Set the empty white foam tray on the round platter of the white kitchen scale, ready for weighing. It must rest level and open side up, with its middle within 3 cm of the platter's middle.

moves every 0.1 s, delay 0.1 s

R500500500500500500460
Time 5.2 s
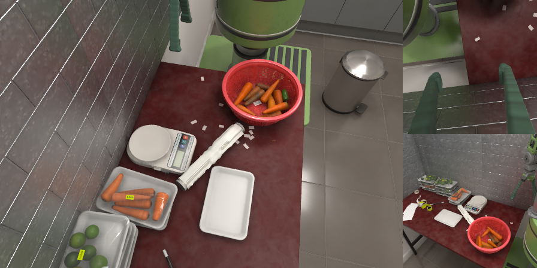C559 R480673460500600500479500402140e502498475

R503499492500500500460
R508498480499500499460
R513498467498500499500
R516497457496499498460
R518497453495499497460
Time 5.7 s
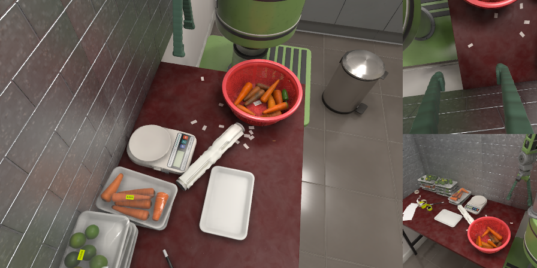C559 R484672449501600499479499402124e505498471

R518496451494499497460
R519497451494499496460
R518497451493499496460
R518498451493499496460
R518498451492499496460
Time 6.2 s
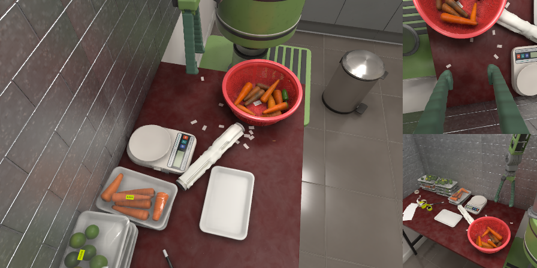C559 R495671423506599490481491402083e511499462

R518499450492500496460
R518500450492500496460
R518501450492499495500
R517502450492499496500
R517505451492499496500
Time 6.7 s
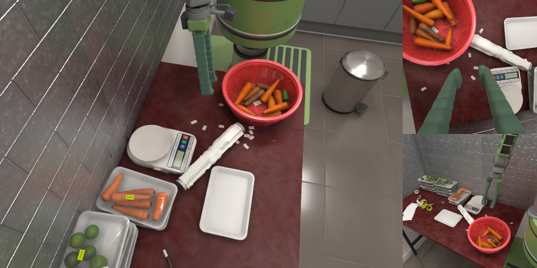C559 R506672396513597478481481404039e515504452

R518506451493499496500
R517508451493499496500
R517511452493499497500
R516515454493499497500
R515518455494500497500
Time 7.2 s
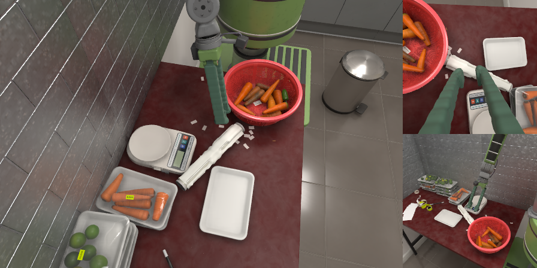C559 R516677371520593469481472406030e517513439

R514523457494500497500
R514528459495500498500
R511531465496500499500
R508531473
R505527481
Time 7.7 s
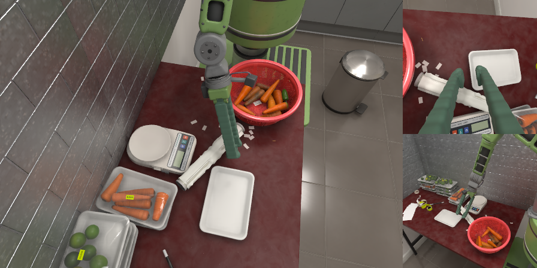C559 R525692350523590463481467408030e519530425

R503521487
R501513493
R499505497
hold
hold
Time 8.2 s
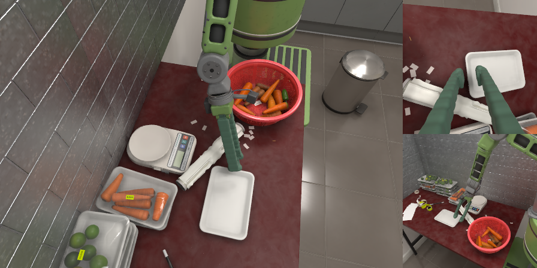C559 R526700345523589462480466408030e520540419

R500502499500500500490
R501514495
R502526492
R502525493
R500515497
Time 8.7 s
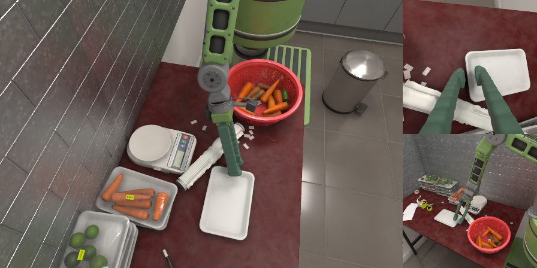C559 R527707343524590463481467408022e520546416

R500506500
hold
R500503500
R500503500500500500487
hold
hold
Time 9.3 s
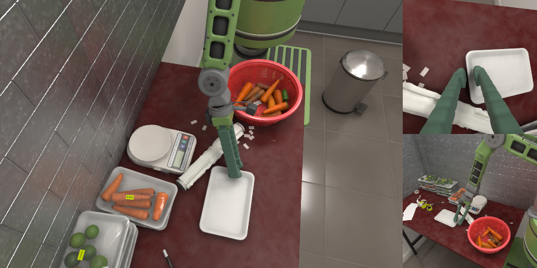C559 R527709343523590462481466408020e520549415

hold
hold
R499502497
hold
hold
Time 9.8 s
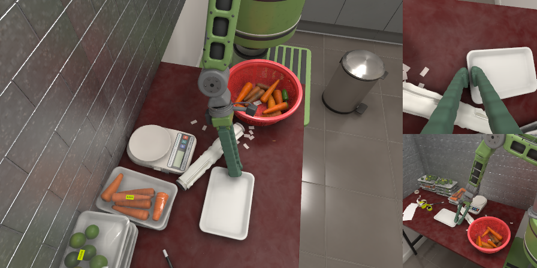C559 R527710343523590462480466408006e520549415

R500498499498500500497
R500492499495500500500
R499484499494500501500
R499477499494500502500
R500474499494500502500
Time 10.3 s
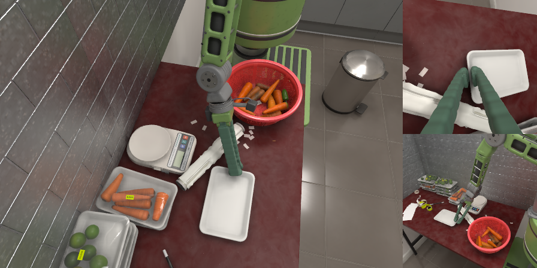C559 R527706342523587457481461410006e520546416

R500476499495500501500
R500483499
R500493499499500500500
hold
hold
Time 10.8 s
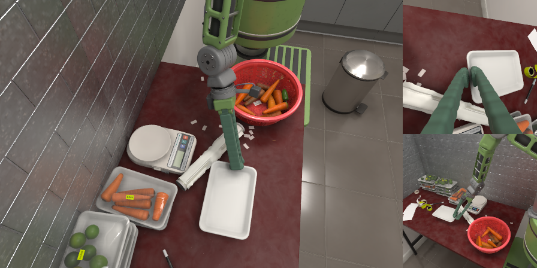C559 R526696342521584451481454413004e521538420

hold
R496492510500501500500
R491483520500502500500
R484478529499502500500
R479479535500503500500
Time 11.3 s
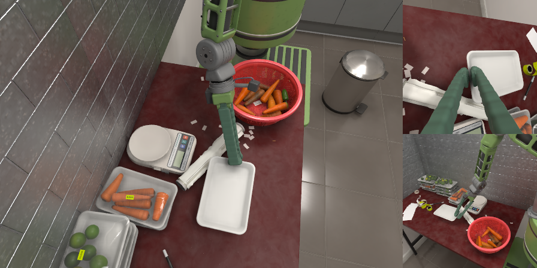C559 R524692346520584450480453414004e519534423

R474482538500505500500
R472485538499505501500
R469489537499505501500
R467493536500506500500
R465497534500506500500
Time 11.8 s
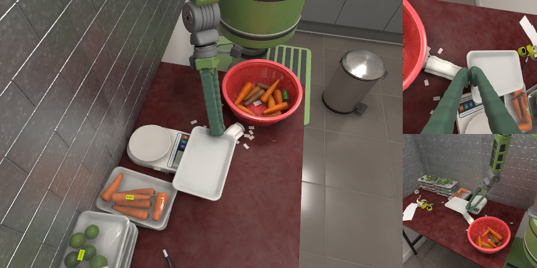C559 R510683366515583446473451417004e510522435

R463500533500505501500
R462505531500505501500
R460509528500505501500
R460515525500505501500
R462520520500504501500
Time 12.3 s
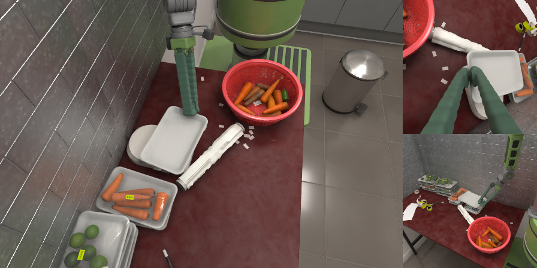C559 R489684383509582444465450421004e495522445

R469524514500503501500
R477525508
R485521503
R492516501
R496511500
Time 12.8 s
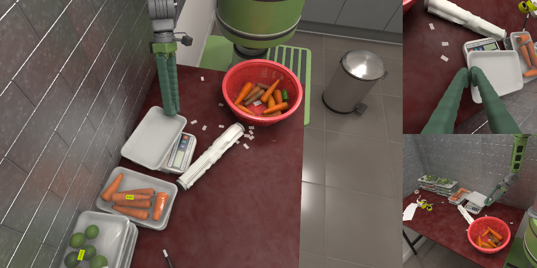C559 R473696390506582443462449422004e481533448

R499507499500501500500
hold
hold
hold
R500500500500500500524
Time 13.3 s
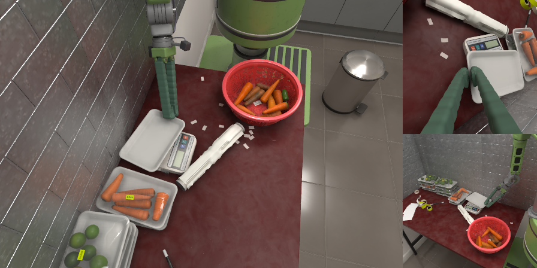C559 R473699390506582443462449423004e479536447

hold
hold
hold
hold
hold
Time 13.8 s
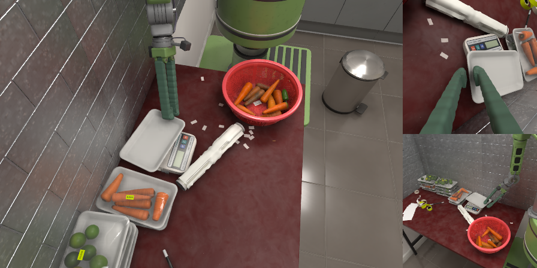C559 R473699390506582443462449423021e479536447

hold
hold
R500495501500500500520
R502485502
R506474506
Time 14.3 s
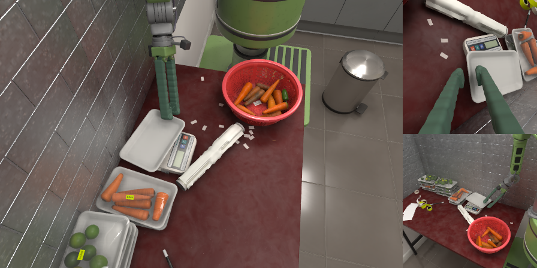C559 R473697390506582443461449423030e480533448

R510467510
R514466514
R518468518
R519473518
R516479515
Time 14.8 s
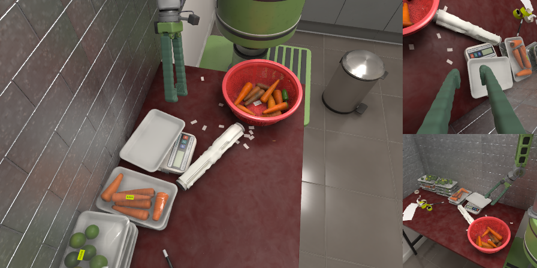C559 R480680397505582443462449423050e487519455

R511487510
R505495505
hold
hold
hold
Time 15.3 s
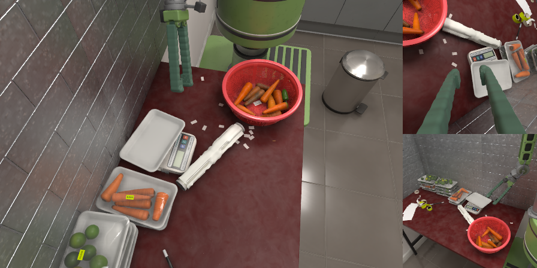C559 R483676401506582443462449423050e491513459

hold
hold
hold
hold
hold
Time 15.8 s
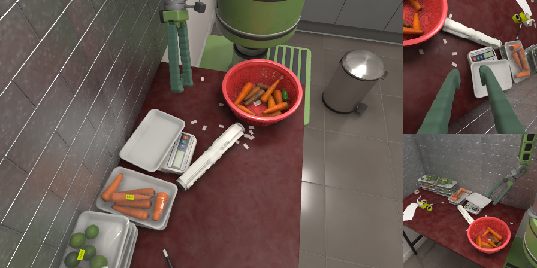C559 R483676401506582443462449423050e491513459

hold
hold
hold
hold
hold
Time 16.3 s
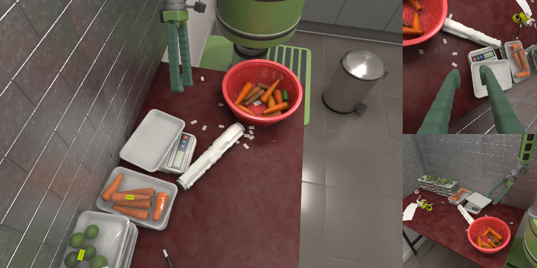C559 R483676401506582443462449423050e491513459

done
